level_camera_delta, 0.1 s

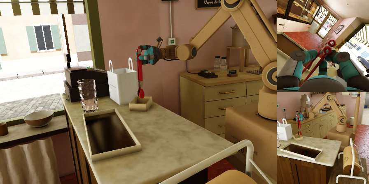R -5 113 1144, -86 0 -50, -50 -11 86, 18, tips 0 -26 118, 14 8 114, -14 8 114. Camera 410, -2 26 97, 100 7 0

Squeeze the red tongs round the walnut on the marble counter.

R494500537500505500485t500513492i492495493m508495493
